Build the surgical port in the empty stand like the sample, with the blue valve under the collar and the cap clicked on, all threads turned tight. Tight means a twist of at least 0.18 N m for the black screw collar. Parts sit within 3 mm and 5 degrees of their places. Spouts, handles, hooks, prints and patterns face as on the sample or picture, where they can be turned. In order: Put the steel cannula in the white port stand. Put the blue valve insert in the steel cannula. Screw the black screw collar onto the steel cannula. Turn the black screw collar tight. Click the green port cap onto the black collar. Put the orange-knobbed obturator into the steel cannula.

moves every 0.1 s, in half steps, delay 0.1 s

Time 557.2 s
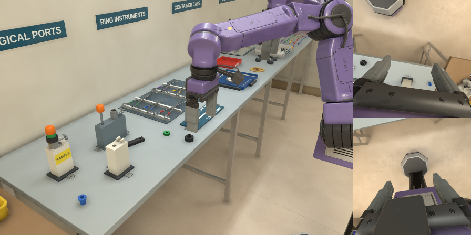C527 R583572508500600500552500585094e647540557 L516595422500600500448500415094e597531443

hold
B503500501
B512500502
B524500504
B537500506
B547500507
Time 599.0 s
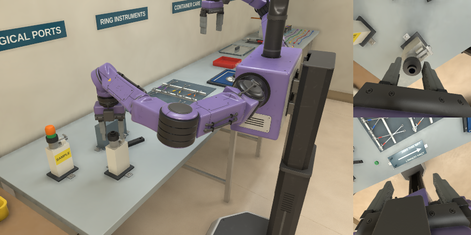C527 R536565581500600500573500568094e606542614 L444631459500600500599500515048e500582397

L500500500500414500500
L500500500500388500500
L500500500500372500500
L500500500500366500500
L500500500500366500500
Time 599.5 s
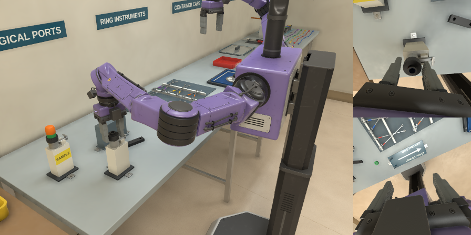C527 R536565581500600500573500568094e606542614 L444631459500600500560500580048e500581397

L500500500500366500500
L500500500500366500500e500498500
L500498500500364500500
L502500499500364500500
L500500500500366500500
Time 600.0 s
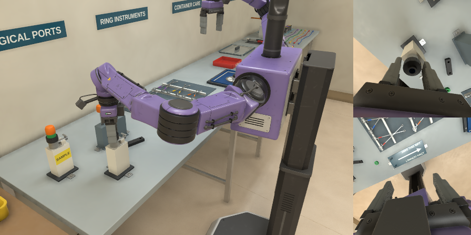C527 R536565581500600500573500568094e607542614 L444631459500600500465500594048e500580397

L501500502500366500500
L500500500500366500500
L500500500500366500500e500498500
L502500499500366500500
L500500500500366500500
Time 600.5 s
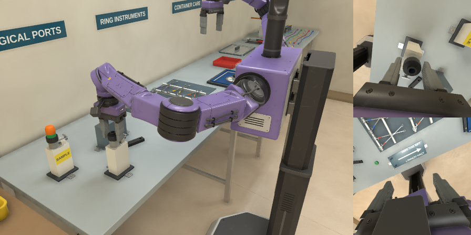C527 R536565581500600500573500568094e607542614 L444631459500600500403500523048e501579397

L500500500500364500500
L500498500500364500500
L502500499500366500500
L500500500500366500500
L500500500500366500500e499496503
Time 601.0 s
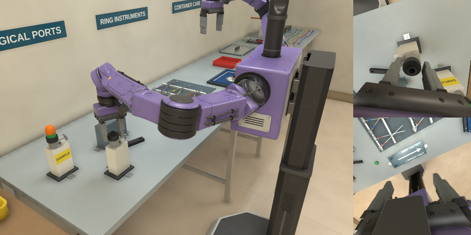C527 R536565581500600500573500568094e607542614 L444631459500600500428500431048e501577397

L500498500500366500500
L500500500500366500500
L500500500500366500500
L500500500500364500500
L500500500500364500500e501490502
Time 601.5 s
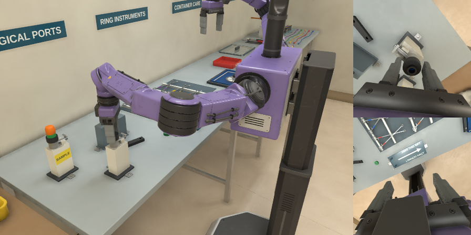C527 R536565581500600500573500568094e606542614 L444631459500600500519500402048e501575397

L500498500500366500500
L500498500500366500500
L500500500500366500500
L500500500501364502500e503490501
L503500501501376502500e505480503
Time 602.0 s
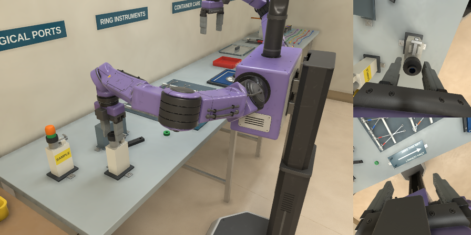C527 R536565581500600500573500568094e606542614 L444631459500600500593500462048e501572398

L503500503500400500500e510438518
L503500503500424500500e517386541
L500498500500436500500e525360563
L499496496500438500500e529358583
L500498494500428500500e533360613
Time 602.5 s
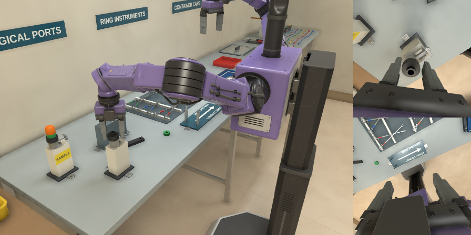C527 R536565581500600500573500568094e607542614 L444631460501600500597499523048e505551407

L498498494500422500500e534372638
L496498495499438503500e526410613
hold
L498498501501488502500
L499500498500498500481
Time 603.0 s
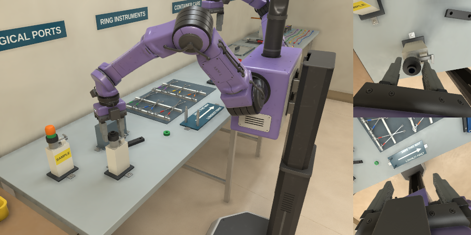C527 R536565581500600500573500568094e606542614 L444630459500600500582500557048e509534426

hold
hold
hold
L501500502500502500500
L500502500500514500500e499498504
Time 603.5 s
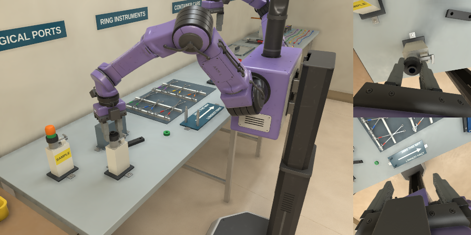C527 R536565581500600500573500568094e606542614 L444630459500600500582500557036e509534426

L500504500500534500500
L502504499500568500500
L502504499500602500500e490532451
L502504499499626498500
L500504500499634498500e484554432
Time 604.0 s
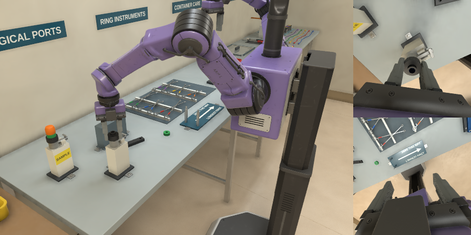C527 R536565581500600500573500568094e606542614 L444631459499600500600501509036e508537420

L500504500501636497500
L500504500502638499500e486560437
L500504500500638500500e487560445
L500502500500638500500
L500502500500638500500e488560458
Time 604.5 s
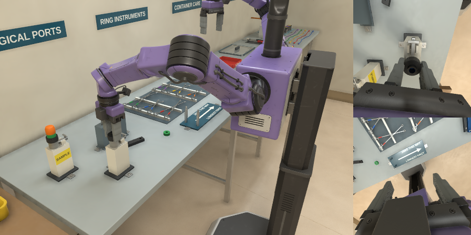C527 R536565581500600500573500568094e607542614 L444631459500600500561500421036e506549408

L500502500500638500500
L500502500500638500500e489560466
L502502499500638500500
L502502499500638500500e490552476
L502502499500636500500
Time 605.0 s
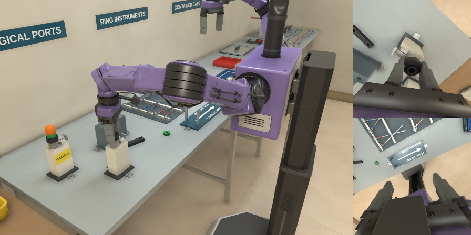C527 R536565581500600500573500568094e607542614 L444631459500600500465500406036e504560401

L500502500500636500500e493542483
L500502500500636500500
L500502500500636500500
L500502500500638500500e495532491
L500502500500638500500
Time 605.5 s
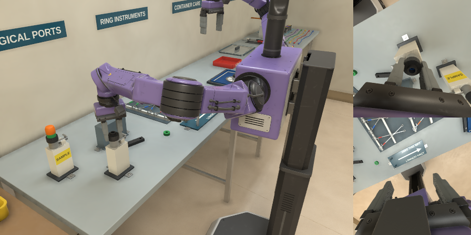C527 R536565581500600500573500568094e606542614 L444631459500600500402500479036e502567399

L500502500500636500500
L500502500500636500500
L500502500500636500500
L500502500500636500500
L500502500500636500500
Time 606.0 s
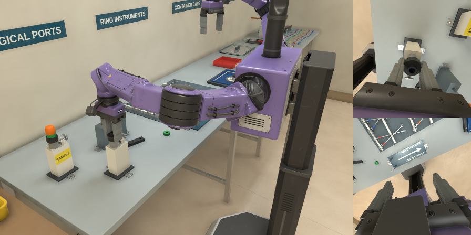C527 R536565581500600500573500568094e606542614 L444631459500600500430500572036e502572398

L500502500500636500500
L500500500500638500500e498522494
L500500500500638500500
L500500500500636500500
L500500500500636500500
